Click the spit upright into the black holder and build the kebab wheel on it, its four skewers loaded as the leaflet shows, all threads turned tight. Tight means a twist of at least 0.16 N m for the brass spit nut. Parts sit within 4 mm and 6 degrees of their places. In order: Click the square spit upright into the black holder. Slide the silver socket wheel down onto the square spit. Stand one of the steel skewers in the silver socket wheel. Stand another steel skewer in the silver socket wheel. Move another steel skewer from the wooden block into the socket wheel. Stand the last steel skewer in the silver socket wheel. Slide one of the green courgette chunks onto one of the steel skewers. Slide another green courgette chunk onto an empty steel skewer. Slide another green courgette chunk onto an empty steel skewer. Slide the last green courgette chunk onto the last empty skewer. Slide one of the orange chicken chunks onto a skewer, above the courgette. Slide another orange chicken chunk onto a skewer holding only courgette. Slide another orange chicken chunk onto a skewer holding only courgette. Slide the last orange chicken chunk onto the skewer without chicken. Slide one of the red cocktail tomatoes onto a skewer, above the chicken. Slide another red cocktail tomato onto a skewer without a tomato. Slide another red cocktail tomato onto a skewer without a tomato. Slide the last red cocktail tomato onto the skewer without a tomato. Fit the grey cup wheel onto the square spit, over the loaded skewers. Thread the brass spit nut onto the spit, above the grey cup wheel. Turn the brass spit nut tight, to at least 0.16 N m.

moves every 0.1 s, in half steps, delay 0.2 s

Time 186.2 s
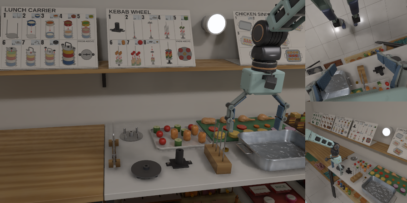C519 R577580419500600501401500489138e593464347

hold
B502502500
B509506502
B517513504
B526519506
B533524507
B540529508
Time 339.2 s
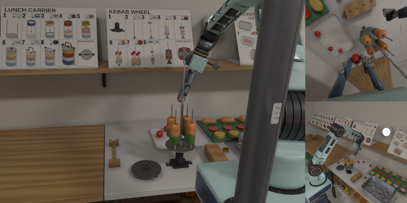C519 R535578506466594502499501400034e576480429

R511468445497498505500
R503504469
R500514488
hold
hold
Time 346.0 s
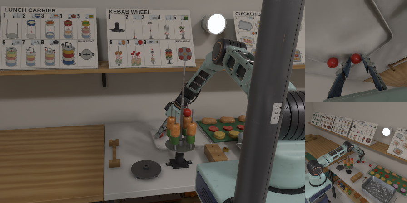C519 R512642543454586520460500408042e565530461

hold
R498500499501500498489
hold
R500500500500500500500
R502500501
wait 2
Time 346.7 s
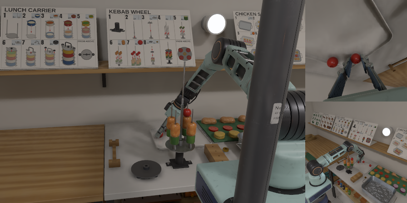C519 R512642543454586521460501408033e564530461

R501478498
R503454495500498500500
R517424480500494500500
R531404463498492499500
R541392450498490499500
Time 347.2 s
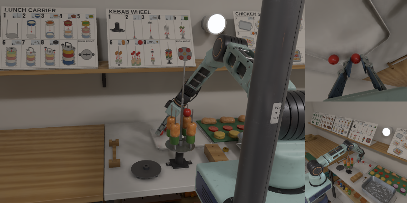C519 R513637543454586521460501408032e565526460

R542396446498490499500e526402452
R543396444498490499500
R544396442498490499500
R545398441498490499500
R544400438498490499500
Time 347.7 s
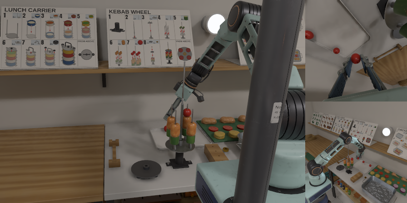C519 R523610530454587517468502405032e573500448

R543402435497490498500
R544406431496490500500
R541414424497490501500
R540422414498488499500
R533434400498484499500
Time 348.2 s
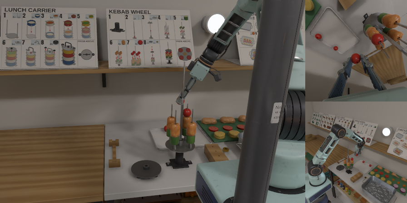C519 R534586515454588514475502403032e579479429

R522446391497480501500
R509464392496474502500
R500478403498472503500
R498494432498476503500
R499506461497484501500
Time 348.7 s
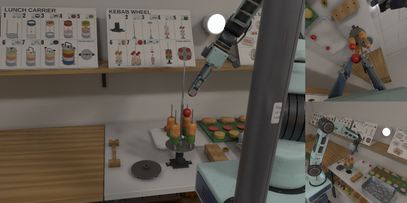C519 R542568486452588506491502400032e580466405

R498510485497492501500
hold
hold
hold
hold
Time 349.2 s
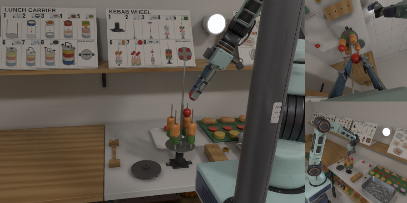C519 R542568476451587499503501400032e579464401

R499516497498498499500
R499532497
R498542499
R500540500
R501532498
R501522498
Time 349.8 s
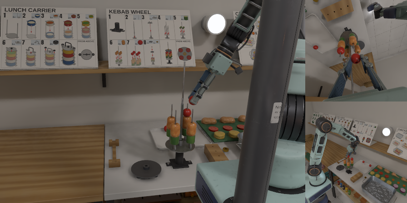C519 R541574476451587498504500400032e580466404

R500512500
hold
hold
hold
R502518501
